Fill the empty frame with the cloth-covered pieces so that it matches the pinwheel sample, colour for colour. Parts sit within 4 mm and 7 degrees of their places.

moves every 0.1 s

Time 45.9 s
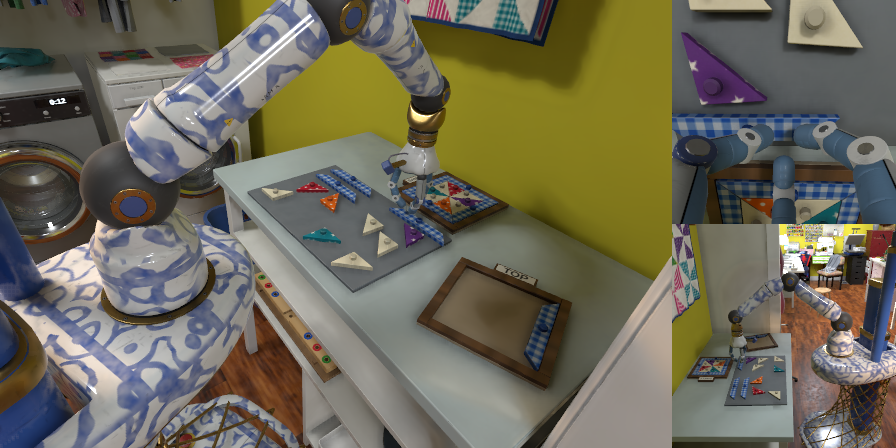C534 R550620441500600499488501599020t500482646i515509646m484509647e502518389

R518498482
R507498494
hold
hold
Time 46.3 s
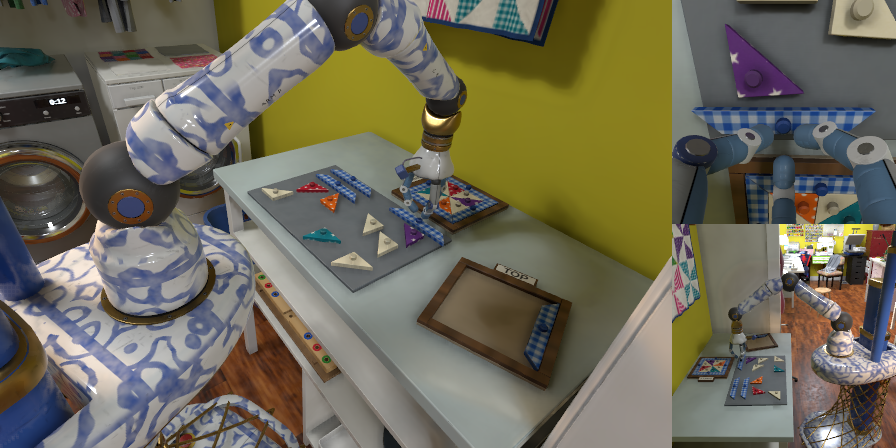C534 R554620436500600500488500599020t500482646i515509646m484509647e503518387

R500505500
R501509500
R501512500
R501513500
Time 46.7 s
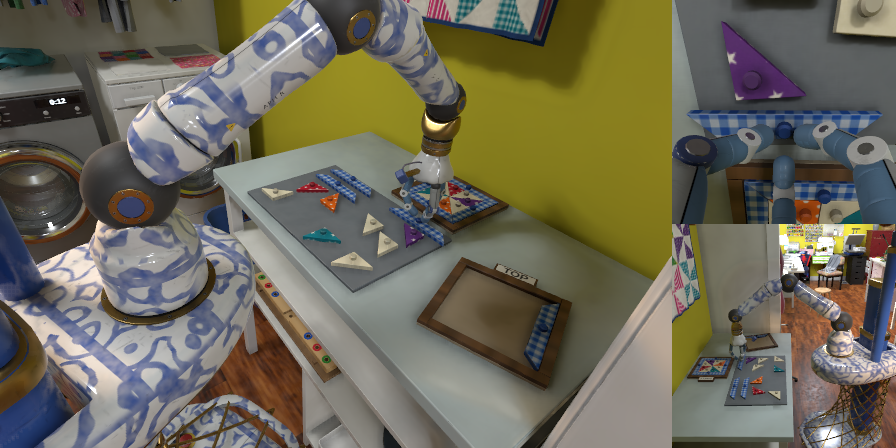C534 R555623436500600500488500599020t500482646i515509646m484509647e504520388

R500511500
R500507500
R500505500
Ri501501501
Rt500499501
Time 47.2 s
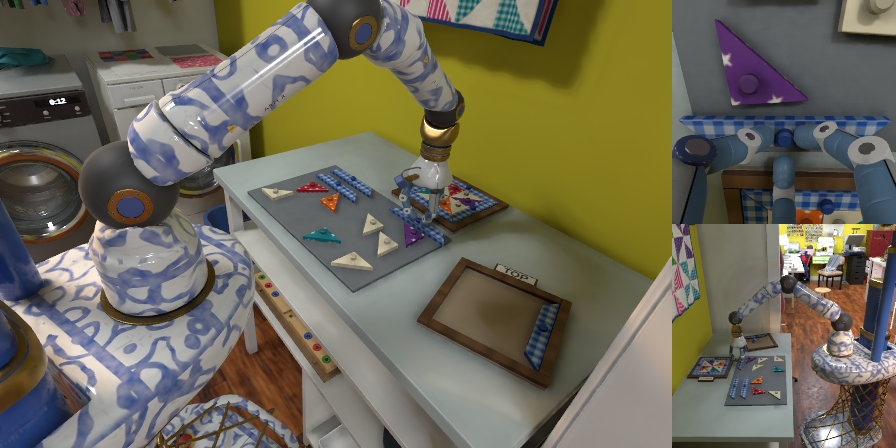C534 R555625436500600500488500599020t500482646i515509646m484509647e505521388

hold
Rt500501501i499499501m503498500
R500503500t500504501i497498501m505497500
R500501500i496498500
R500501501t500506500i495497500m505497500
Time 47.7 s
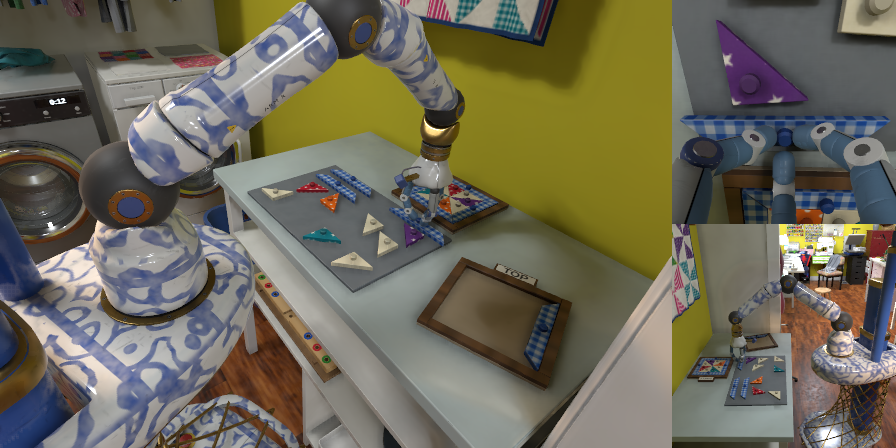C534 R555625436500600499488501599014t500485647i514508647m488507647e505521388

Rt500502500i500500499m505497500
Rt500501499i500500499m505497500
Rm505497499
Rt500504499i497498499m502499499
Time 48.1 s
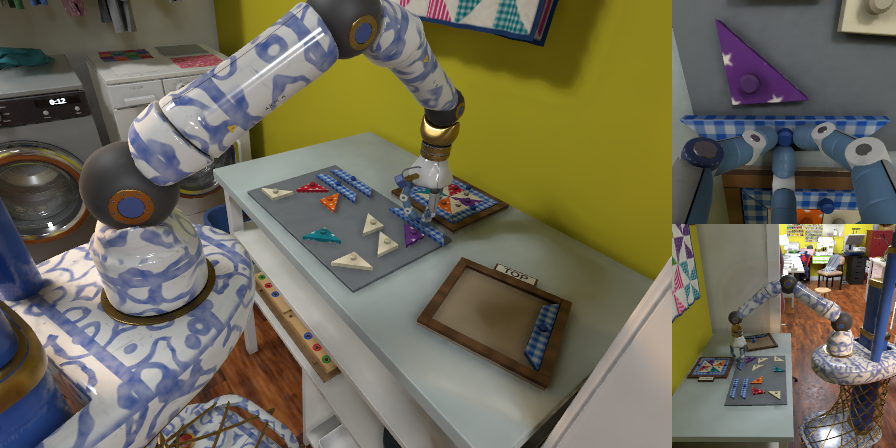C534 R555625436500600499488501599010t500485647i514509647m493504647e505521388

R500501500501500500500t500507497i492495497m505497496
Rt500508497i491495496m506496495
Ri492495496
Rm506497497
hold
R500500501m506498497
R500493501
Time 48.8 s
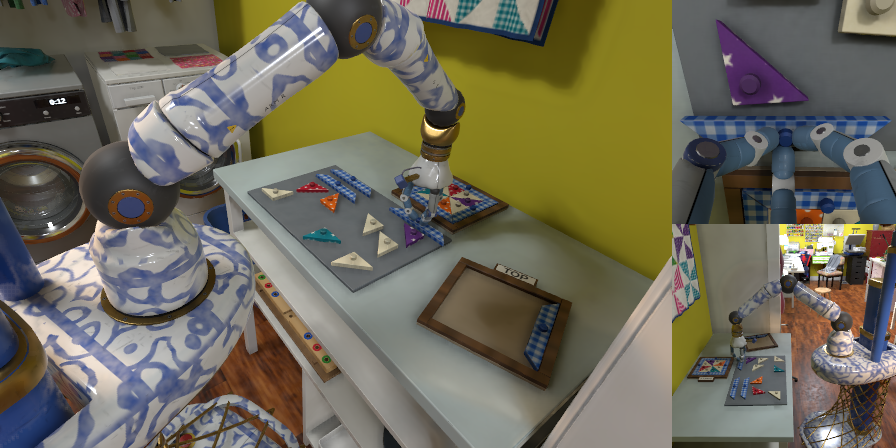C534 R555625436500600500488500599008t500487647i513508647m493503646e505521388

R500484500
R500475498
R500470494500500499500
R502470485503500497500
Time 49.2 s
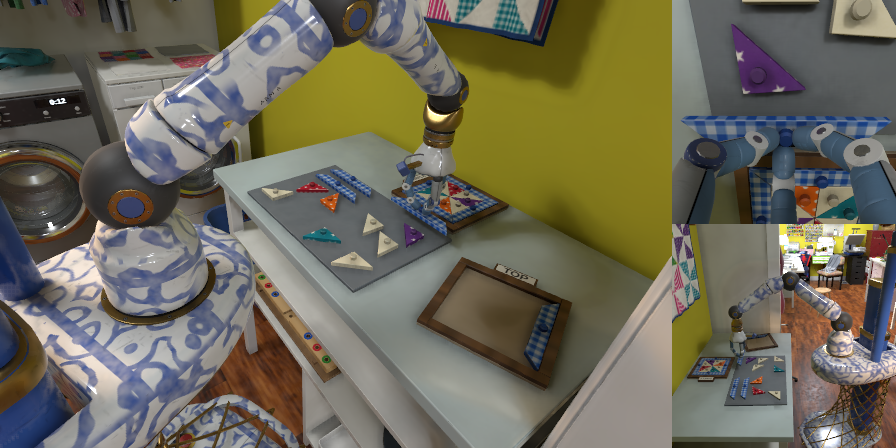C534 R555616435500600500488500599008t500487647i513509647m494503646e502516386

R503473474506499493500
R505478460510497486500
R505483449513496480500
R505488440512495476500
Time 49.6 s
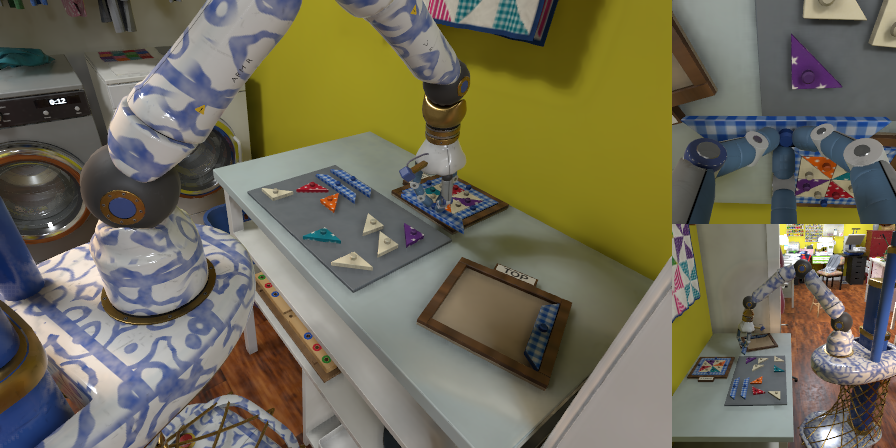C534 R558606420519597515483489598008t500487647i513509647m494503646e492501370

R505493436508494474500i493493496m506498497
R506497435502494478500
R507499435496495485500
R509502436491495494500
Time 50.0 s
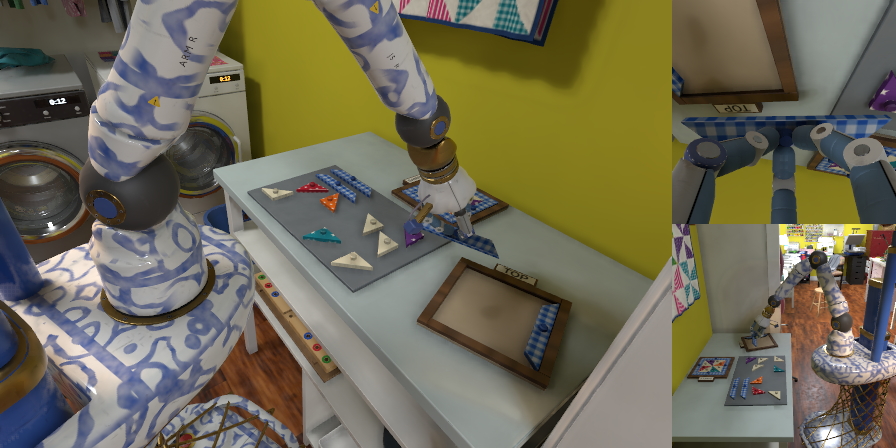C534 R561604393546586522471491595008t500487647i514508647m494504646e480493355

R510505438487495503500
R510509442486494514500
R509513449486494522500
R509518457488495526500
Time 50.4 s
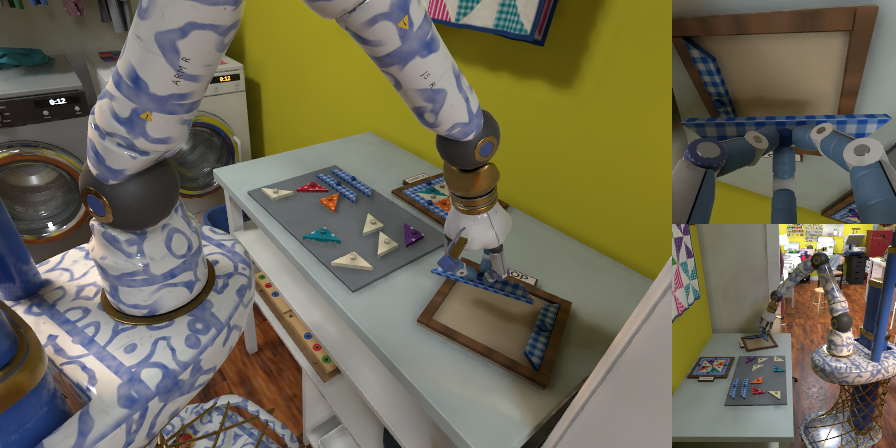C534 R565608368530595509463503593008t500487647i514508647m494504646e486498344

R508521467491496526500m505499497
R505522477494497521500
R503519485497499513500
R501514493498500506500
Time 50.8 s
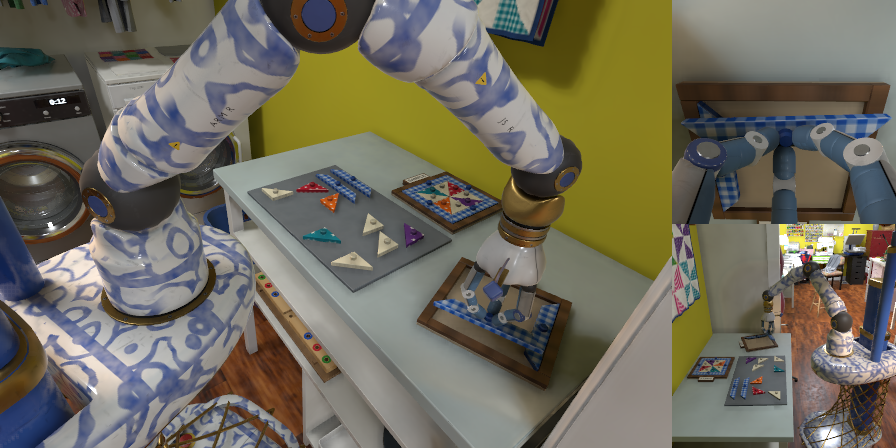C534 R567617357501600501458500591008t500487647i514508647m494504646e500511340

R500508498499500502500
R500504500
R500501500
hold
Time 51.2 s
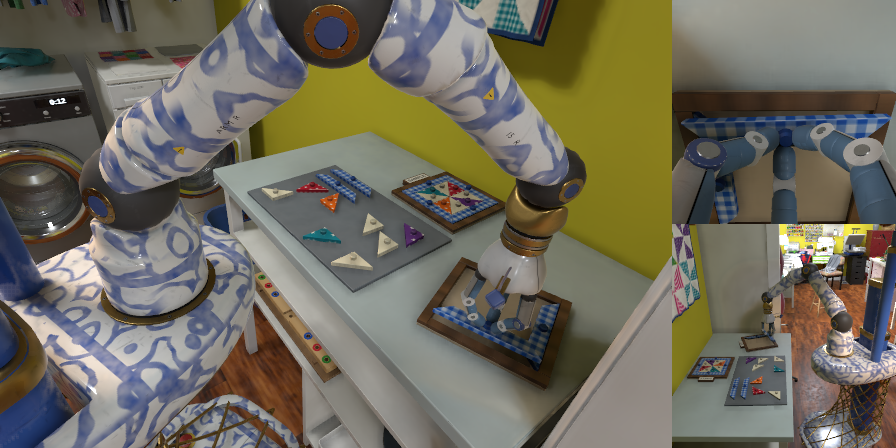C534 R567619356499600500458500591008t500487647i514508647m494504646e502512340

hold
R499502500500501500500
R499505501
R499506501500501499500i492494495m505499498
R500506501500501499500e502503496
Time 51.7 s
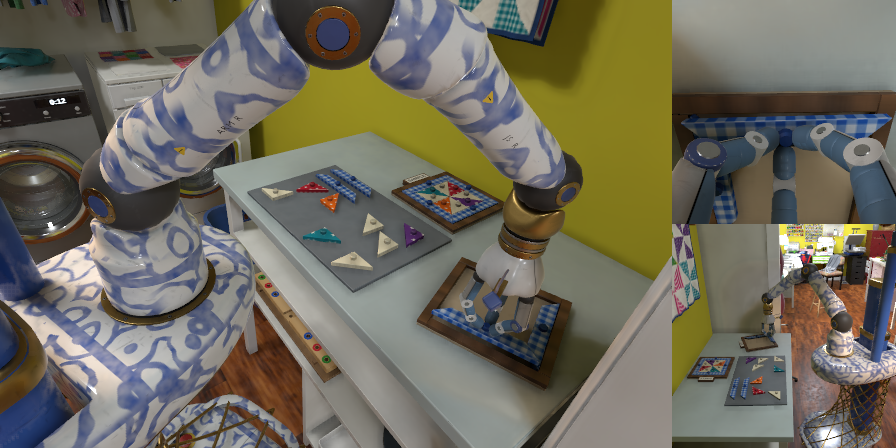C534 R567620357499600500459500591008t500487647i514508647m494504646e502513340

R500506500e503504496
R500507499
R500506499
R500505498
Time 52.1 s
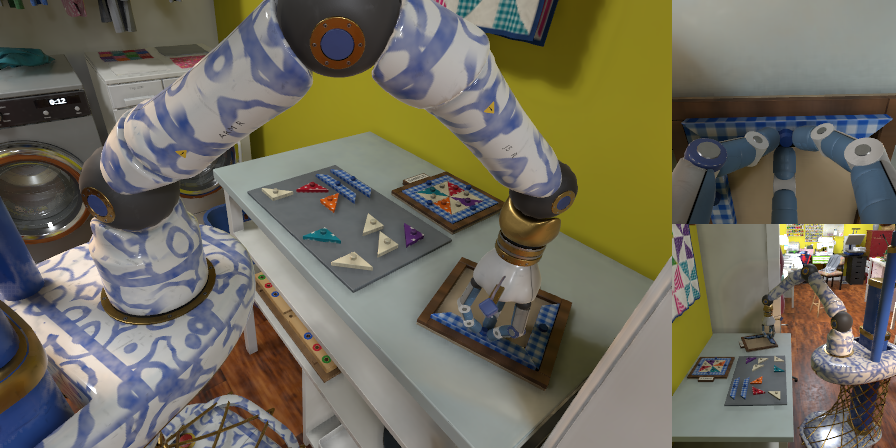C534 R567624356500600500459500591008t500488647i514509646m493504646e503514339

R501504498
R500505499
R500505499
hold
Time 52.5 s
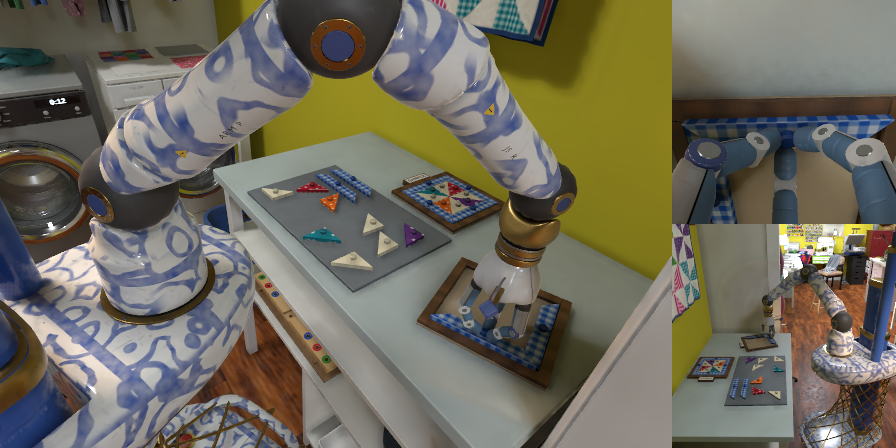C534 R567624356500600500459500591008t500489646i513509646m493505647e503514339

hold
R500501499
R500498499
R500494499
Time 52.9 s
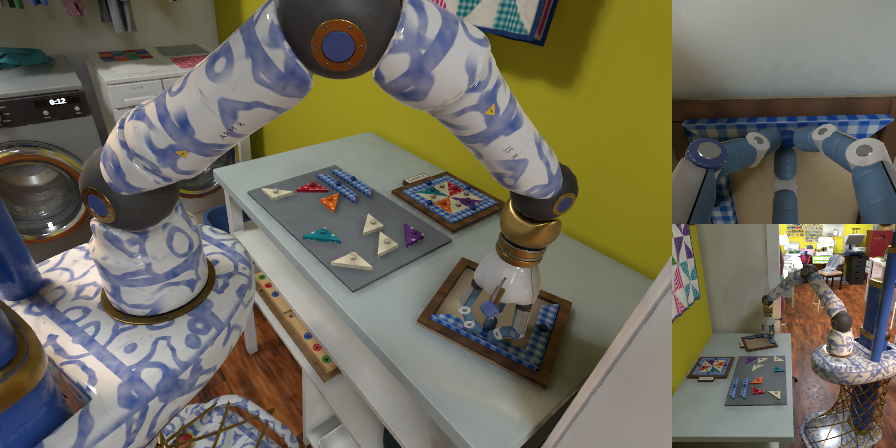C534 R567624356500600500459500591008t500489646i513509646m493505647e503514339

R499490500
R500490500
R500493500
R500495500
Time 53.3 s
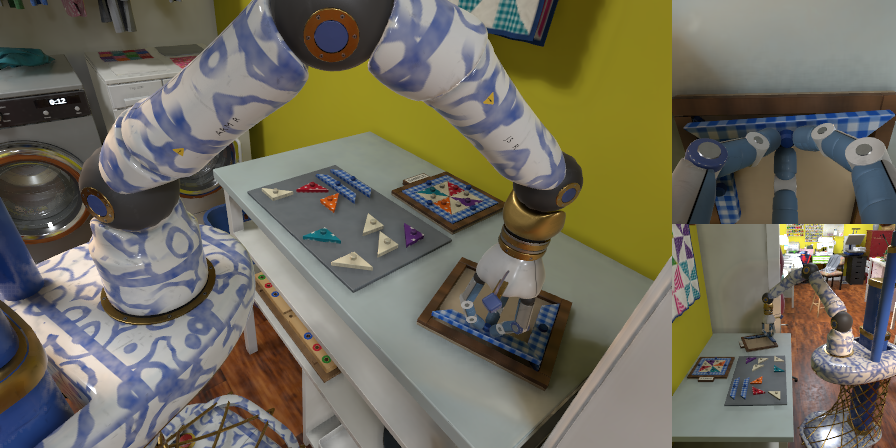C534 R567620356500600500459500591008t500488646i514509646m493505646e502513339

hold
hold
Rt500504498i491494496m507497497
hold
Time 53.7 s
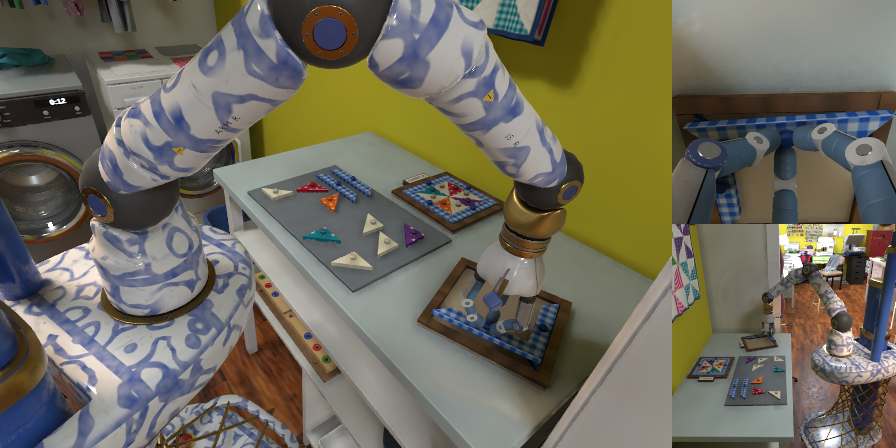C534 R567620356500600500459500591008t500488646i514509646m493505646e502512339

hold
R501501502500502501500
R501503504500504501500i490495496m506498497
R500504504500504501500
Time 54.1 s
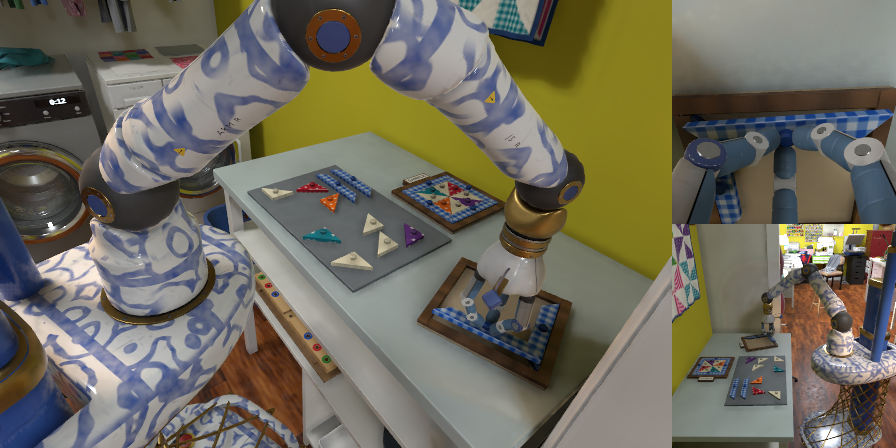C534 R567620357499600500462500592008t500488647i514508647m493505647e502513339

R500504502
R500505500i491495495
R500507500
R500507499
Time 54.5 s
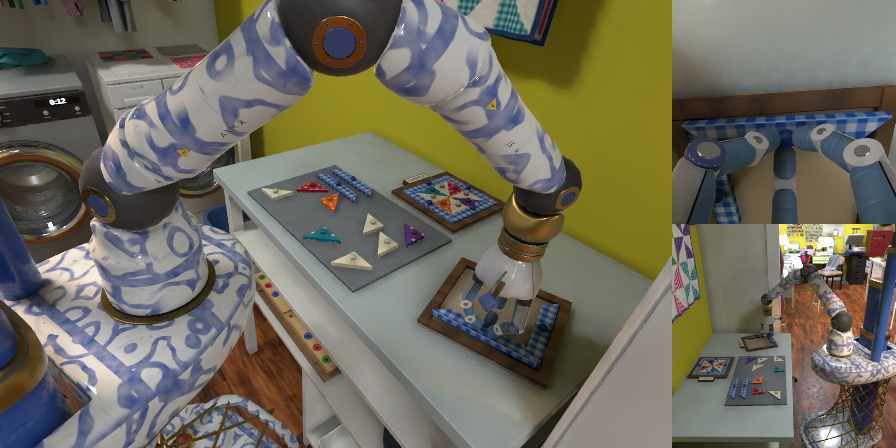C534 R567623357498600500464499593008t500488647i513509647m493505647e503514340

R501506499
R501504499
R500503499
R500503499
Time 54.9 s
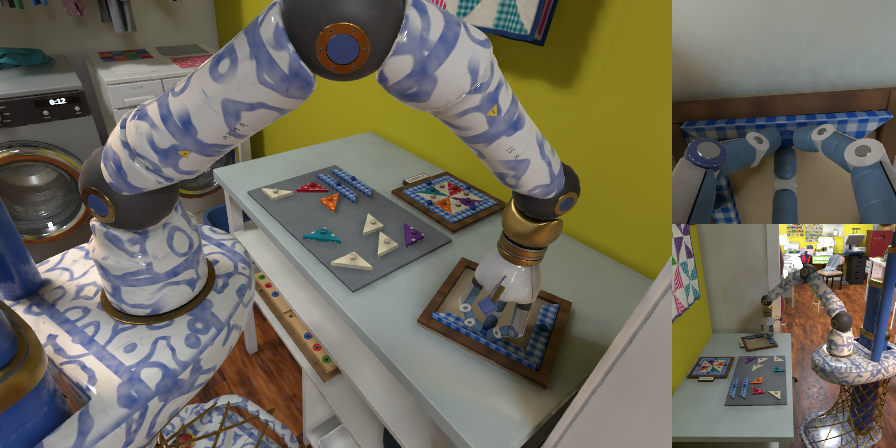C534 R568624357499600500464500593008t500488646i513509646m493505647e504515340

Rm508497496
hold
hold
Rt500501500i496497498m504498498
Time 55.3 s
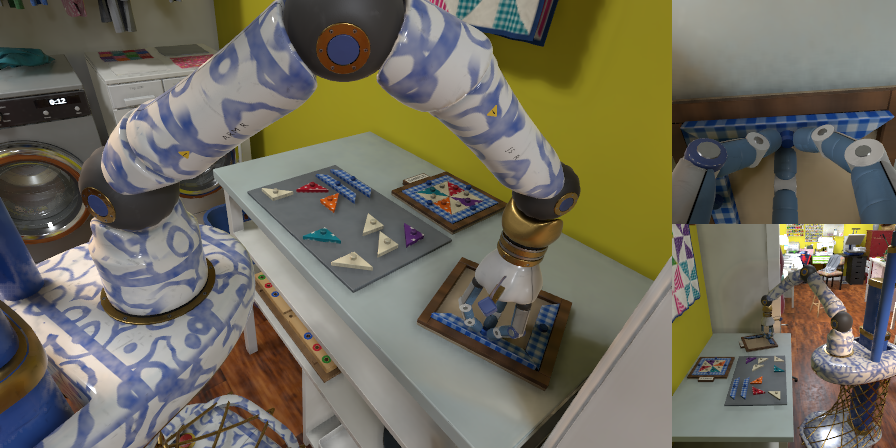C534 R568624357499600500464500593008t500489646i513510646m493506647e504515340

Rt500499500i499500500m500499500
Ri501500500m499500500
Rt500498500i502501500m499501500
Rt500497500i503501500m499501499
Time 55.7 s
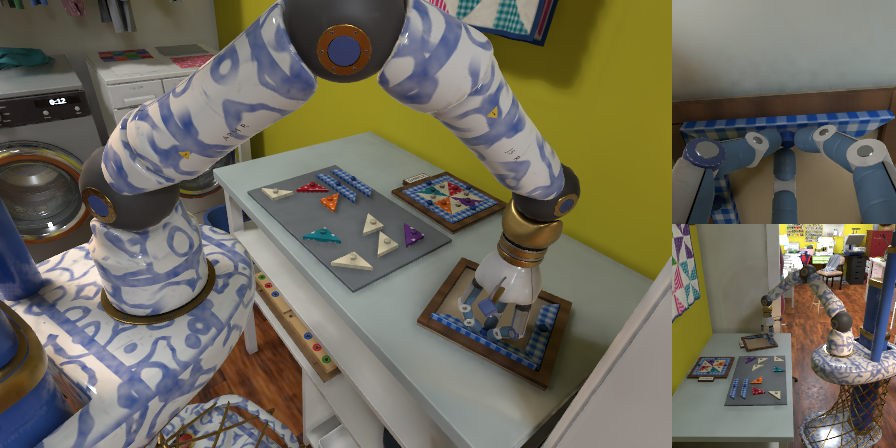C534 R568624357498600500464499593010t500489645i513511646m490506648e504515340

Rt500495500i503501500m498502499
Rt500493501i505502500m497502499
Rt500493502i506502501
Rt500494502
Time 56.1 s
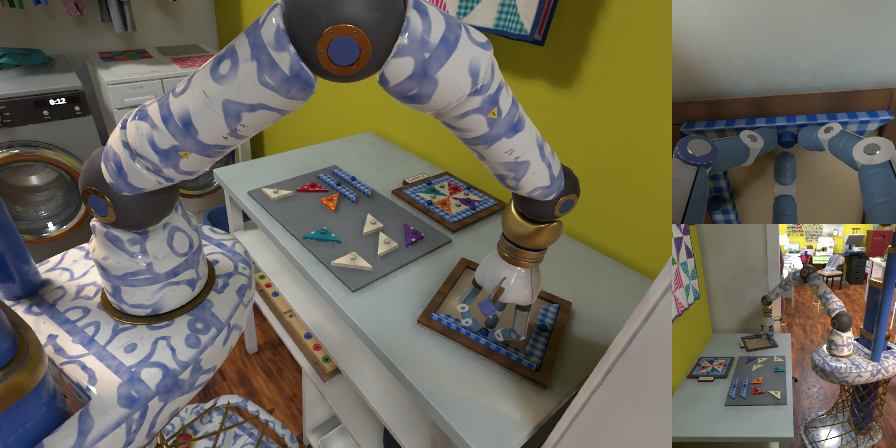C534 R568624357498600500464499593018t500485645i517512646m488508647e504515340

Rt500494502i505502501
R500498499t500494502
R500493499
R499486502t500498502i499497501m497501500
R497481508500500499500t500501500i497496500
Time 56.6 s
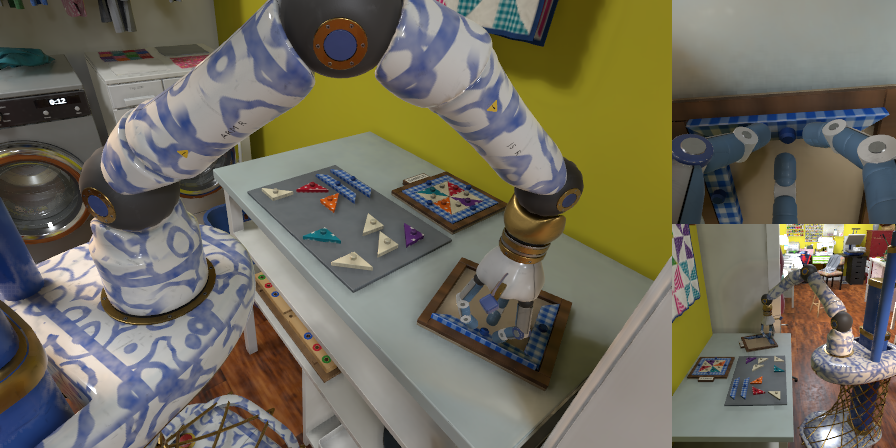C534 R567621357498600500464499593024t500479647i520513647m487509647e503514340

R493480516501500496500t500502500i496496500
R489480526502501491500
R485482537504502486500i498499500
R480486548507502481500
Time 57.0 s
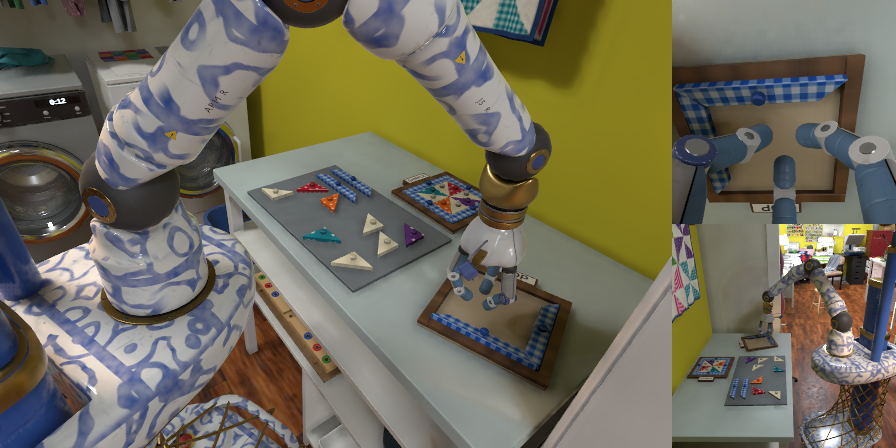C534 R563613368511599503465501594021t500481647i516509647m485509647e494504344

R477491554510502479500
R476494556513502480500
R477497557515502484500
R477499558515502489500
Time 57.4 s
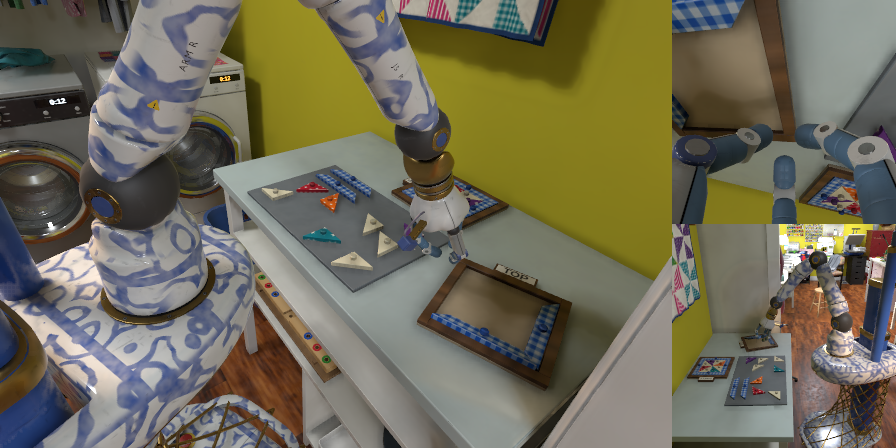C534 R554610391538591519467494594021t500481647i516509647m484509647e482493355

R478500558513501495500
R478500558510501501500
R479500558509501505500
R479501558508501506500
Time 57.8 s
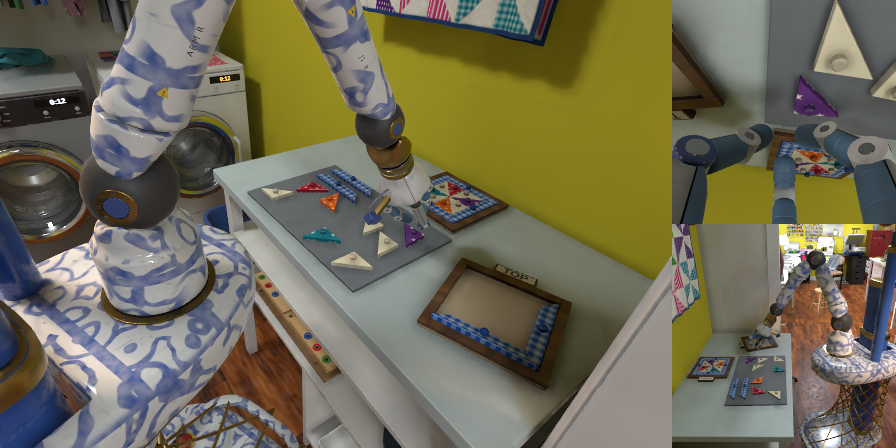C534 R544610416540586532470480593021t500481647i516509647m484509647e479492366

R479501557508500506500
R478501558508500506500
R479500558507501506500
R478500558505501507500
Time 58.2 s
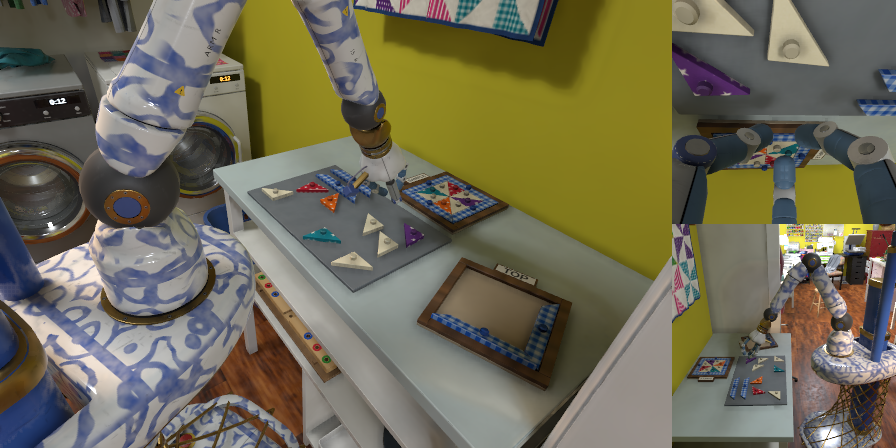C534 R535610440533585540473467591021t500481647i516509647m484509647e480494376

R478501558501501509500
R479502558496501512500
R481504556490502514500
R483507551484502515500
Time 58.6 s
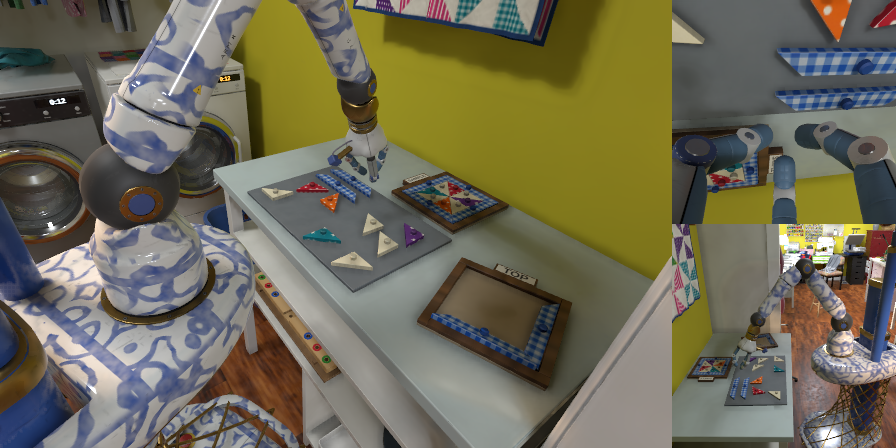C534 R525612464519592534481469593021t500481647i516509647m484509647e480500392

R486510545481502514500
R489514537479502512500
R491515527482502509500
R493514518487501506500
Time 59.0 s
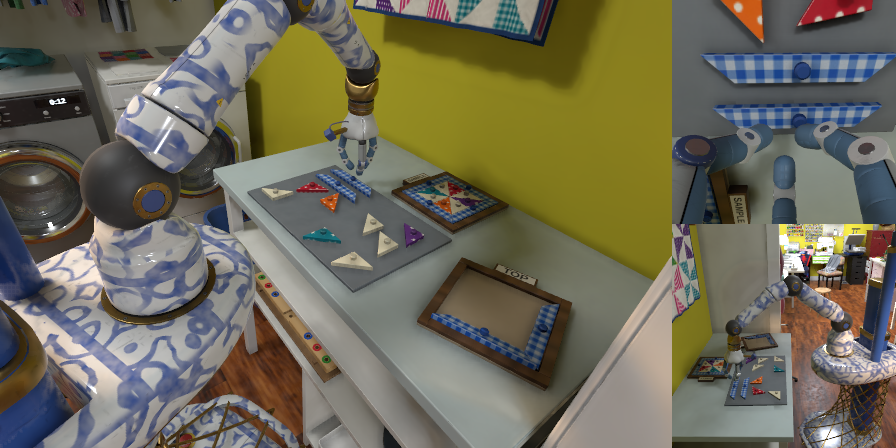C534 R519617480502600506487494599021t500481647i516509647m484509647e484517412

R496510511493500503500
R499507505
R500504501500500500500
hold
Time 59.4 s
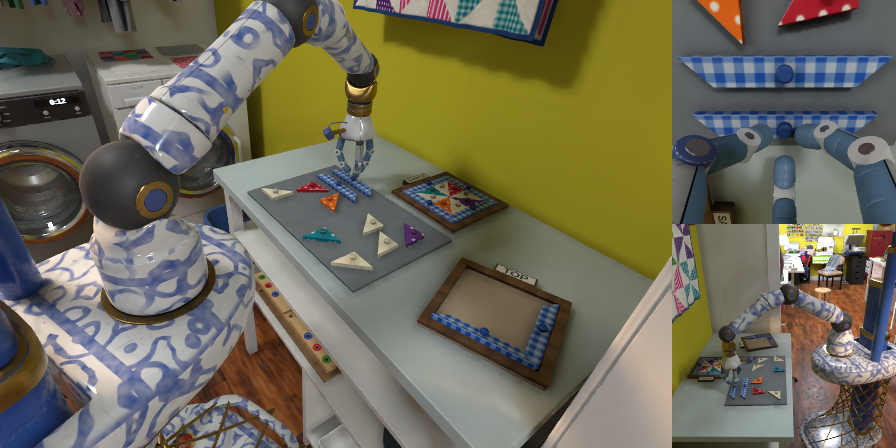C534 R518621482500600499488501599021t500481647i516509647m484509647e484524417

hold
hold
R500502499
R499505500
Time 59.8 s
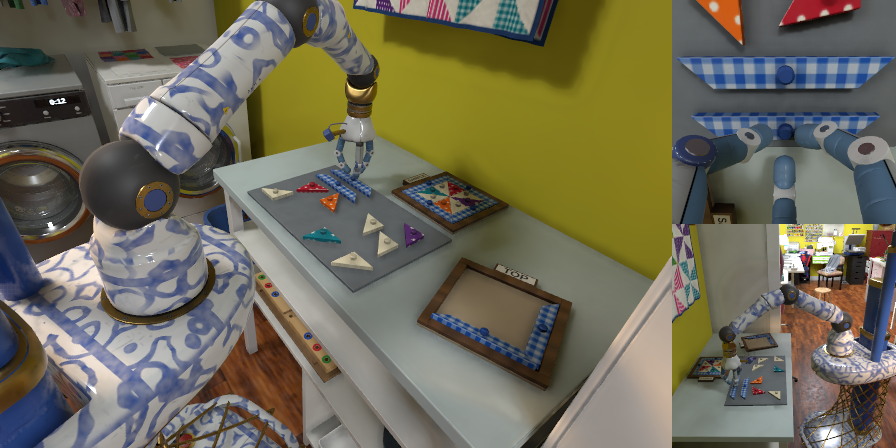C534 R518621482500600500488500599021t500481647i516509647m484509647e484524417

R499507500
R499507500
R500505500
R500503500
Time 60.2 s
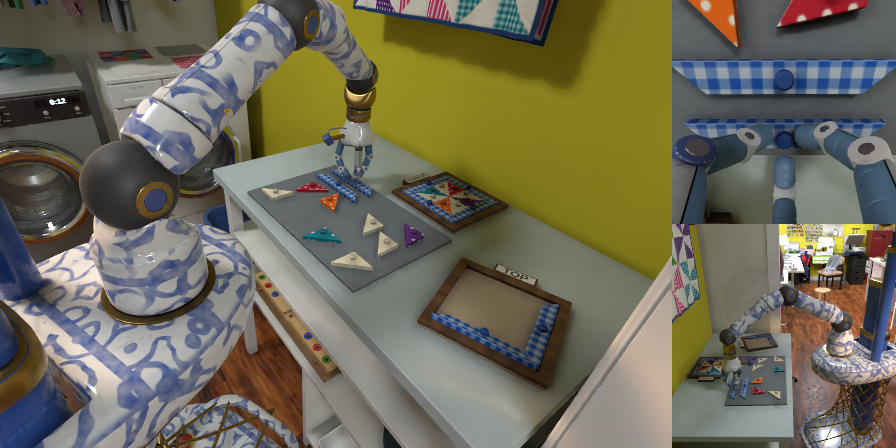C534 R518624482500600500488500599021t500481647i516509647m484509647e485525418

R500502500
hold
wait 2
Rt500505500i496497500m504497500
hold
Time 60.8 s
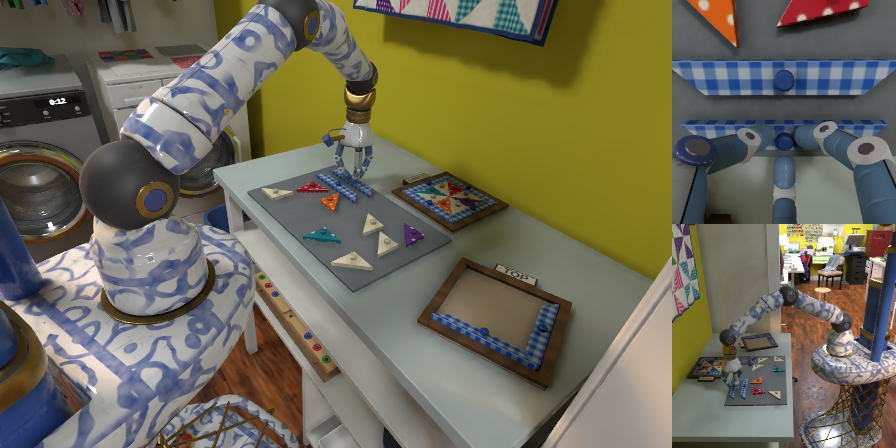C534 R517625482500600500488500599019t500483647i515509647m485509647e485526418

Rt500505500i495497500m504497500
Rt500505500i495498500m505497500
Rt500501500i499500500m505497500
Rt500502499i496498498m503498498
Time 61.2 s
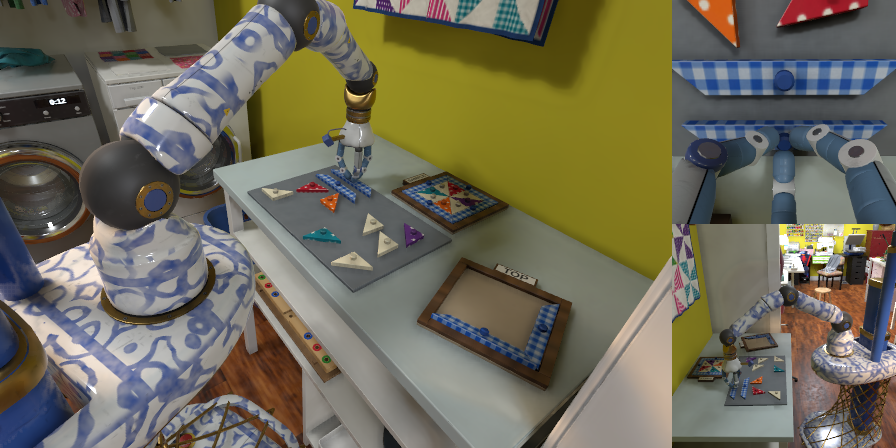C534 R518624482500600500488500599011t500487647i512507648m489506648e485526418

Rt500506496i492495495m507496495
Rt500505497i494496496m505498496
Rt500504498
hold
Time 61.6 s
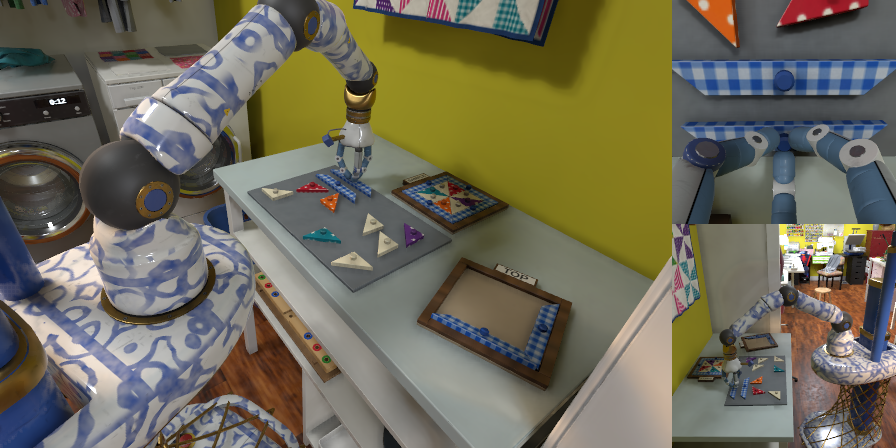C534 R517625482500600500488500599009t500487646i511506647m489506646e485526418

hold
R500491500m505497498
R500482499
R501475498
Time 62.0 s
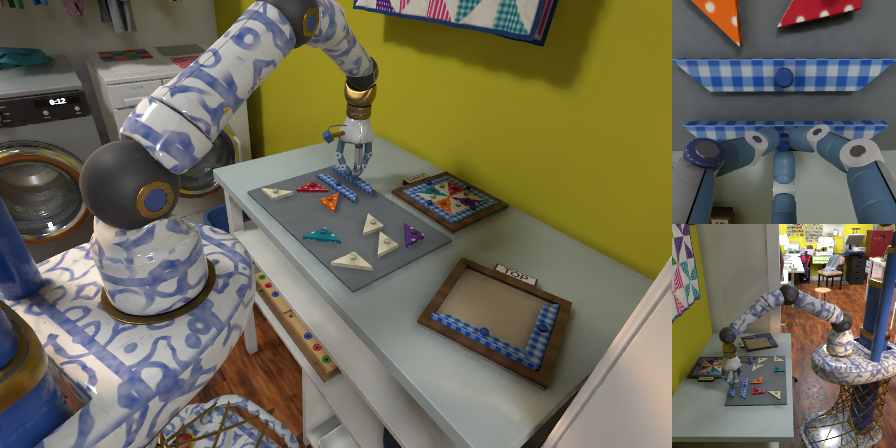C534 R517621482500600500488500599010t500487646i511506646m489506646e484524417

R502472495501500499500t500505498m505497497
R506471486503501497500i494496497
R510474476507503495500
R515478463512507492500
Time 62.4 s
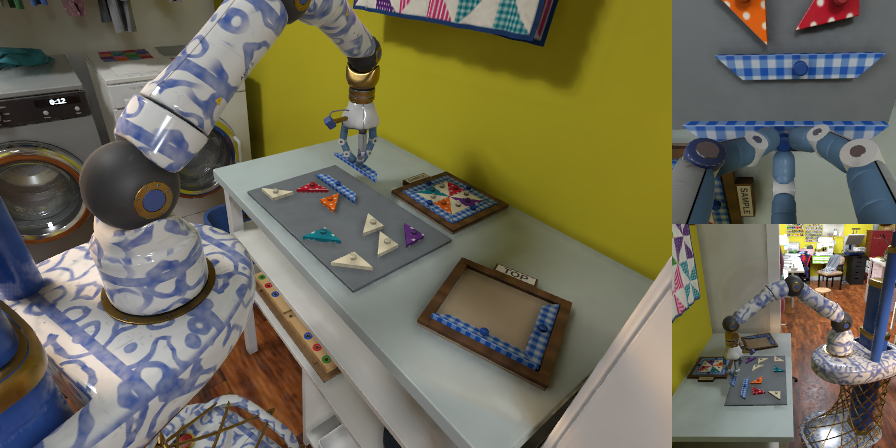C534 R520610477504600505490495599009t500487647i511506646m489506646e482513409

R518483452517512488500m506497497
R521488443520517486500
R523493438521521485500i493495497m506496497
R524497438519522487500
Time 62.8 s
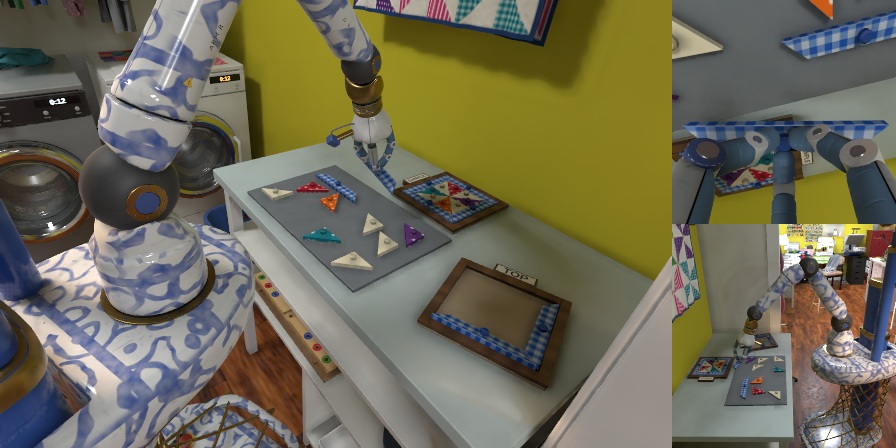C534 R530604455527592529509468594009t500487647i511506647m489506646e473495389

R523500438516523489500t500506497i493495496
R524501439511523494500m506497497
R525500439507523499500
R527500439503522502500
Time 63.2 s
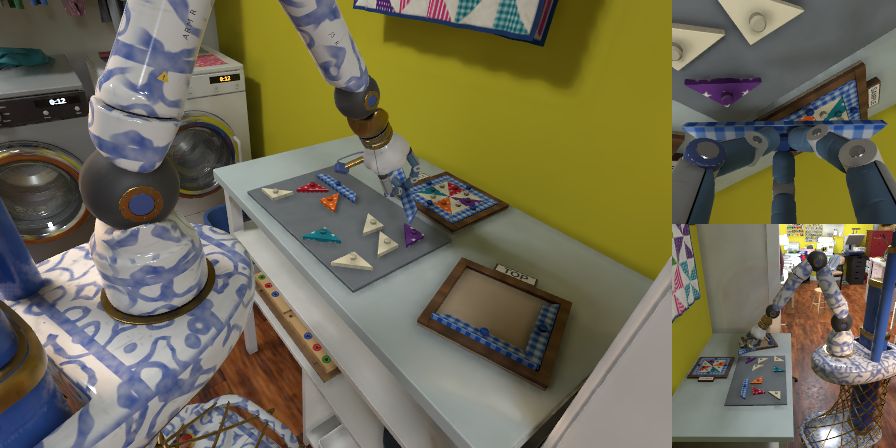C534 R541604429546583533534450579009t500487646i511506647m489506646e470490378

R527500439501522505500
R526502440499523511500
R527504442497523517500
R526508447495522522500
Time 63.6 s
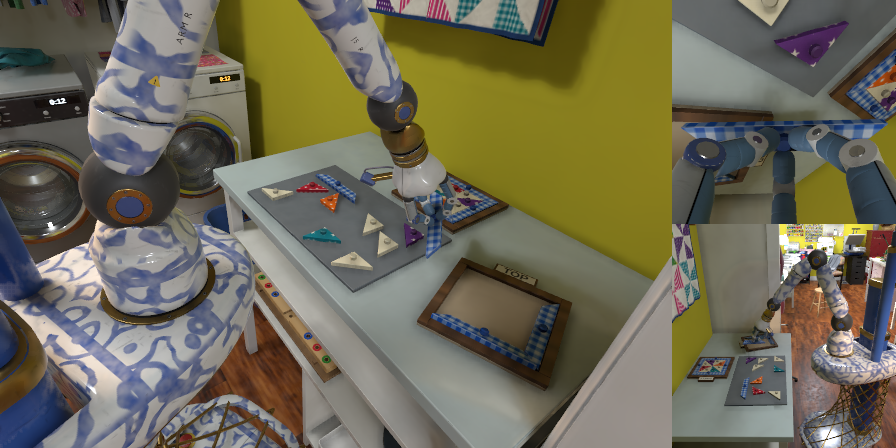C534 R553605404541589517565458563009t500488646i511506647m489506646e475491371

R523513453494521525500
R519519461494517525500
R516523468495514523500
R511523477496509517500
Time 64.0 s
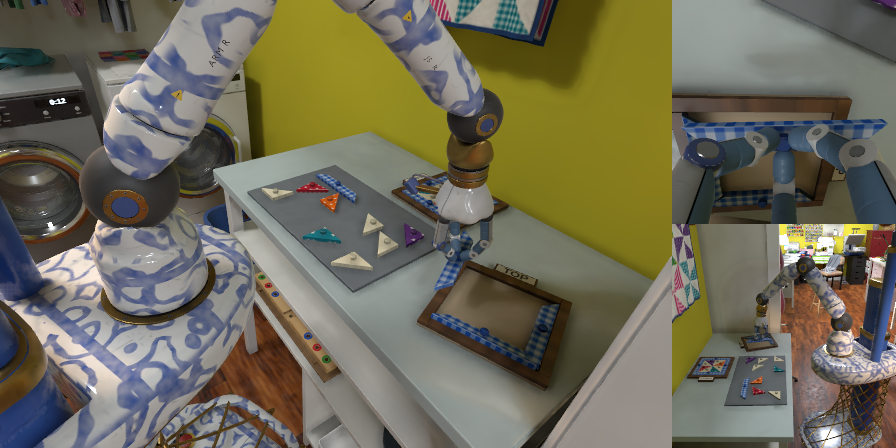C534 R561613386509600503589490545009t500488646i511506647m489506646e492501372

R507520486497505511500
R503514493
R501509498
R500503500500500500500
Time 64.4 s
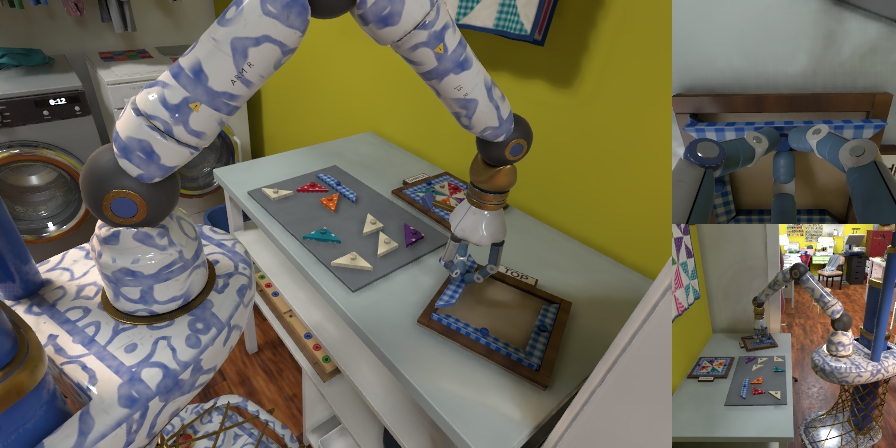C534 R562619382499600500591501541009t500488646i511506647m489506646e499508372

hold
R500500500
hold
hold
R500502499
